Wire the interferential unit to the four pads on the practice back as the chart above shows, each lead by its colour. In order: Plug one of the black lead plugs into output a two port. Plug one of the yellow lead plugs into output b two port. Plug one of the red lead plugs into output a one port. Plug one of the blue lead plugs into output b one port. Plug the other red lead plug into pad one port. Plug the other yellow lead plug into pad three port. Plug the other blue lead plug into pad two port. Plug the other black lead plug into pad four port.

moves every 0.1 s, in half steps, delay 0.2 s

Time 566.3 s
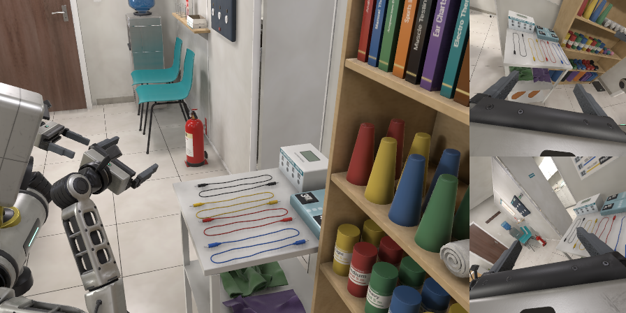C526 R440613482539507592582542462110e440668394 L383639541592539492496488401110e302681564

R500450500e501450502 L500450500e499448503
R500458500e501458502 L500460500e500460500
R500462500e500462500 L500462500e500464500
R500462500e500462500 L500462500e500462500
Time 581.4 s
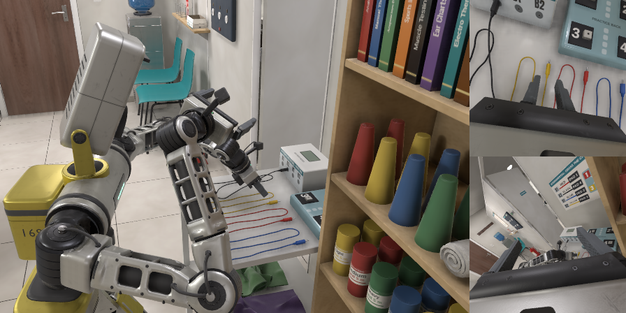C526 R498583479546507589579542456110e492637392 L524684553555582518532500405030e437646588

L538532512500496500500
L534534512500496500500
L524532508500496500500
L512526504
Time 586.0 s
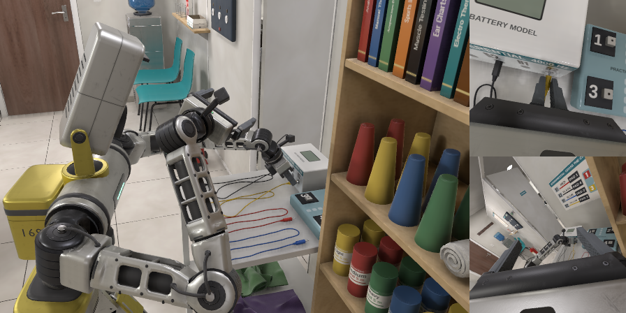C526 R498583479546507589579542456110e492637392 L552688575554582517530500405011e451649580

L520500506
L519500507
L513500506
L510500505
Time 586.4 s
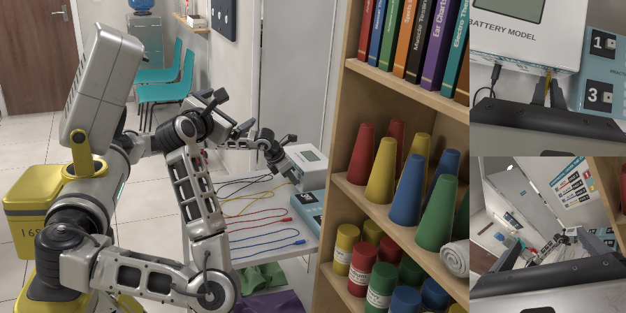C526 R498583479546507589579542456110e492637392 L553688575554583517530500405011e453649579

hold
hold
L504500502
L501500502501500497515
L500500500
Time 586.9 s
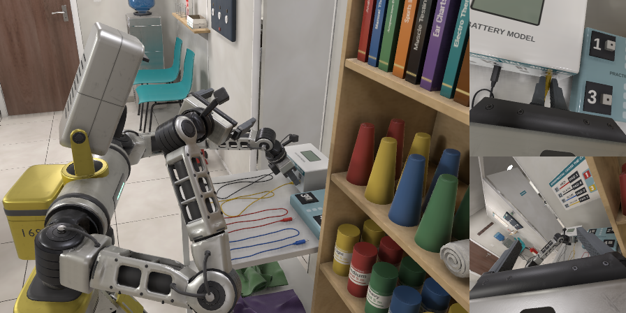C526 R498583479546507589579542456110e492637392 L554688575554583517530500404011e454649579

hold
hold
L498498501
L494486499
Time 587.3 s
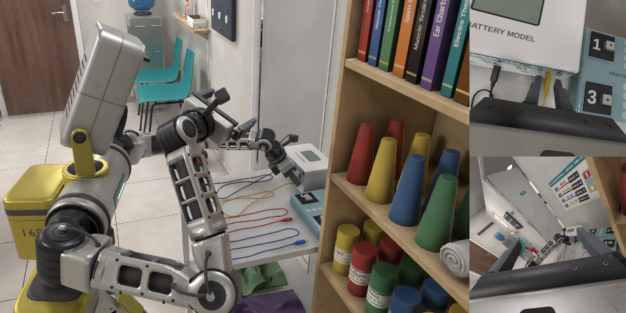C526 R498583479546507589579542456110e492637392 L554688575554582517530500404026e454649579

L490470495
L481454481
L469450463500498500500
L463466434
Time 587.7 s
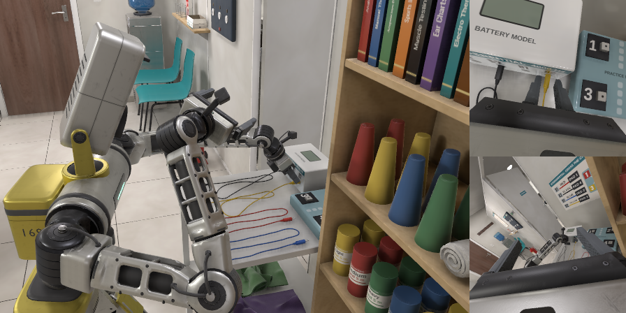C526 R498583479546507589579542456110e492637392 L552684574555582517530500404026e453648580

L461486411500498500504
L460500400e508502495
L462504399
L462506399
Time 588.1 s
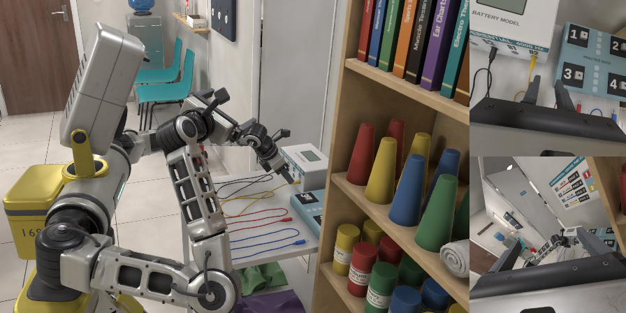C526 R498583479546507589579542456110e492637392 L545677559555582518531500405030e451647581

L463508400498498501500
L468508411
L473512427500498500500
L481520451
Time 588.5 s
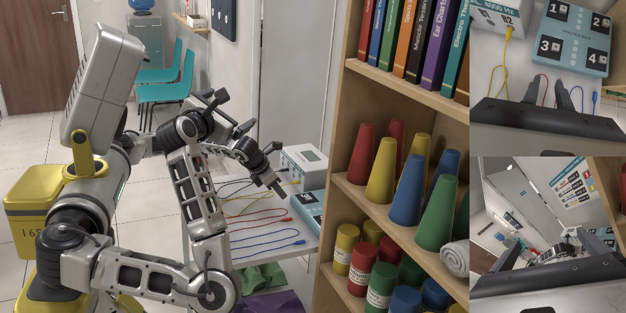C526 R498583479546507589579542456110e492637392 L537679538555582518532500405030e456649578

L489524471
L495522489
L500516496
L500510500
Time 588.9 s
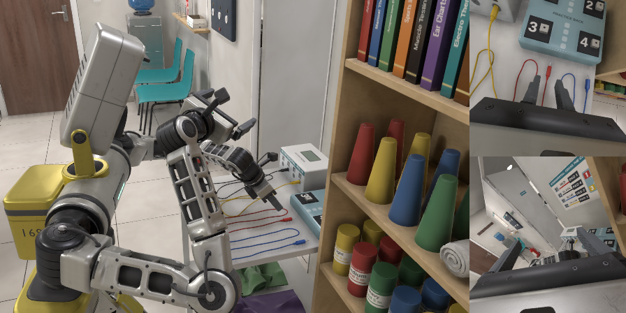C526 R498583479546507589579542456110e492637392 L533683528555582519533500405030e460652574

L500504500
L500502500
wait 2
L509508504
L520516506
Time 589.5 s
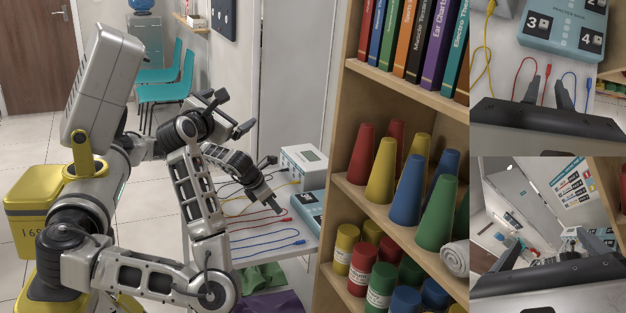C526 R498583479546507589579542456110e492637392 L533684528555582519532500405030e459653573

L531526509500502500500
L535532511
L532534510500502500500
L524532508500502500500
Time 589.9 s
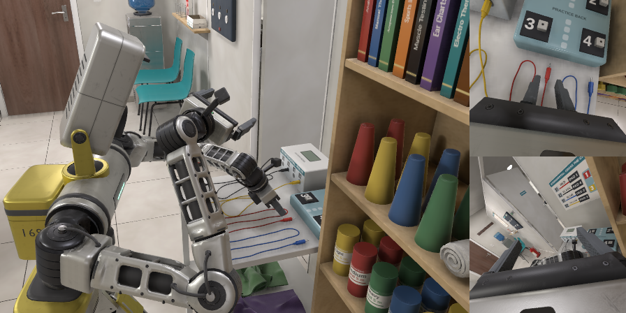C526 R498583479546507589579542456110e492637392 L537688529555582518532500405030e460654572

L512526504
L504520502
L500512500
L500506500
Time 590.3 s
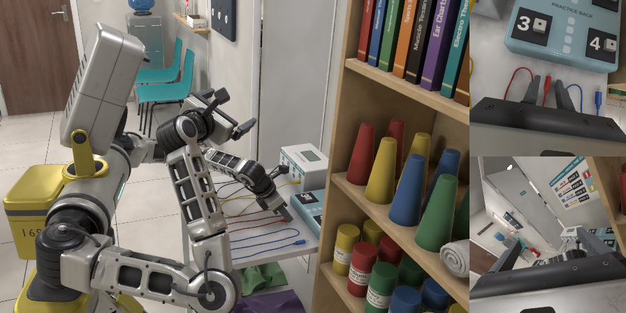C526 R498583479546507589579542456110e492637392 L542694531555582518531500405030e460656571

hold
hold
L500500500500500500470
hold
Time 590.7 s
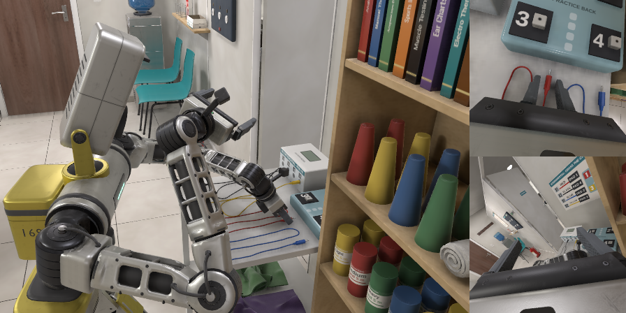C526 R498583479546507589579542456110e492637392 L542696531555582518531500405030e460657571

hold
hold
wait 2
L500484500
L500466500
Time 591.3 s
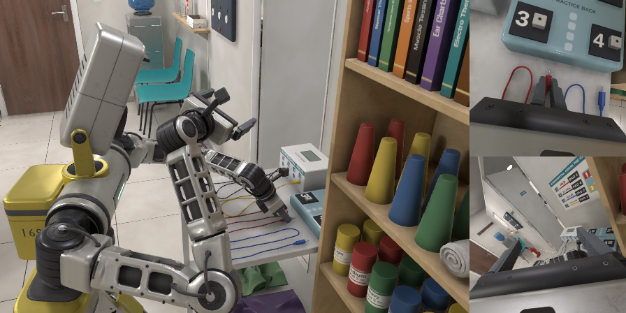C526 R498583479546507589579542456110e492637392 L542696531555582517531500405010e460657571

L500444504
L498432515
L494438546
L491456579
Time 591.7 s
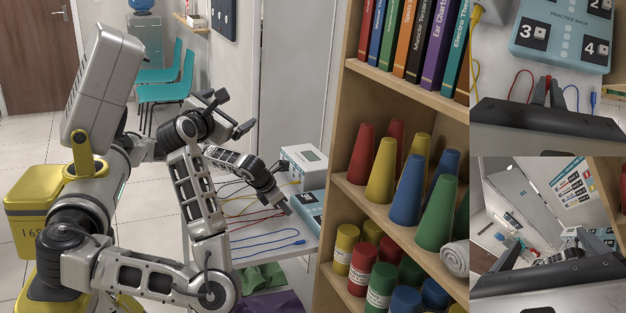C526 R498583479546507589579542456110e492637392 L542687532555582517531500405010e461655571

L489478599
L488494605
L487502607
L487500607
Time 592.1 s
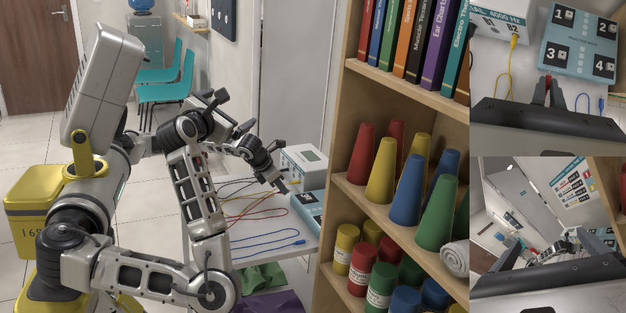C526 R498583479546507589579542456110e492637392 L540680549555582517531500405010e454649579

L487500607
L489502606
L487502607
L487500607
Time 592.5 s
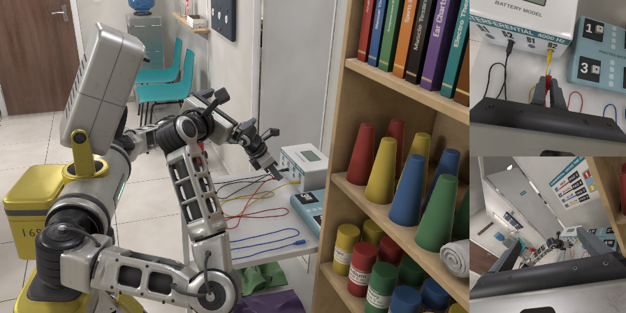C526 R498583479546507589579542456110e492637392 L537680572555582517531500405010e441644587

L488502605
L490504601500502500500
L496510588e493488504
L503520572
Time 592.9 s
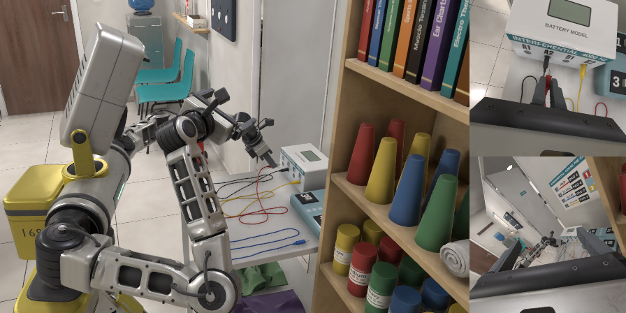C526 R498583479546507589579542456110e492637392 L535680595555582517530500405010e433641590

L511526543
L514530519
L513522506
L508514502
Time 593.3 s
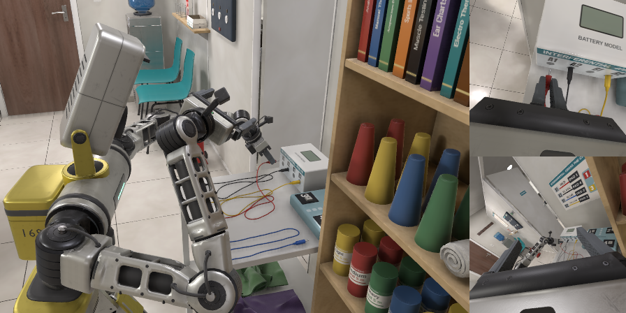C526 R498583479546507589579542456110e492637392 L536685607555582516530499404010e433640590

L504508502
hold
hold
hold
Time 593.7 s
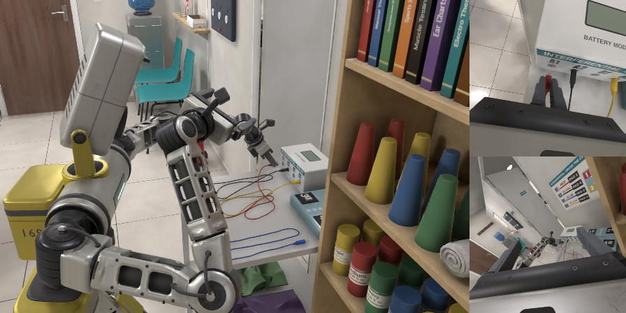C526 R498583479546507589579542456110e492637392 L537688608555582517530500405010e436642589

L503500501
L507500500500498500500
L512500500500496500500
L512500500
L511500503
L510500505
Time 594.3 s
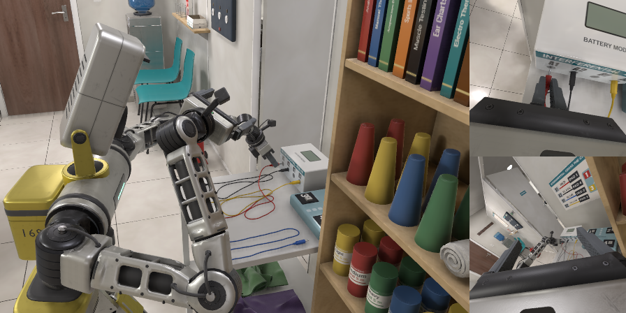C526 R498583479546507589579542456110e492637392 L539688608554582517531500405010e437643588

L510500505
L513500506
L515500505
L515500505
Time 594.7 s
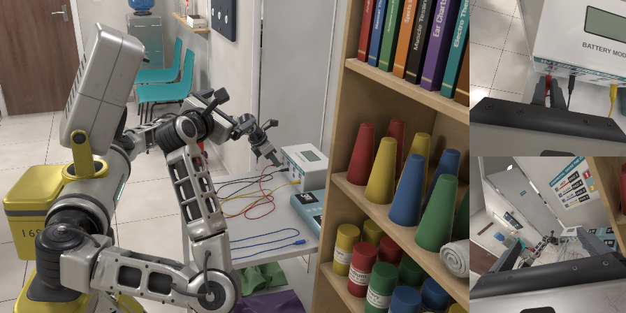C526 R498583479546507589579542456110e492637392 L540688609554582517531500405010e440643587

L519500507
L519500507
L518500505
L514500503
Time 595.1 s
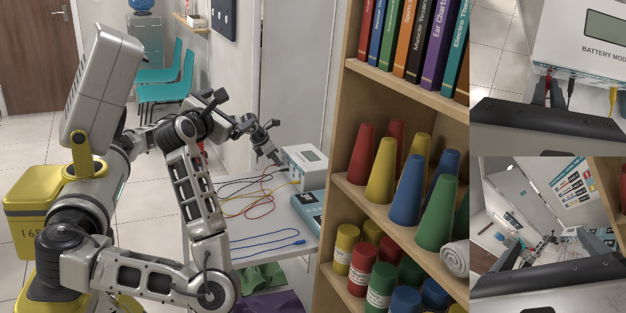C526 R498583479546507589579542456110e492637392 L542688609553583517531500405010e442644586

hold
hold
L506500501
L501500502501500497516
L500500500
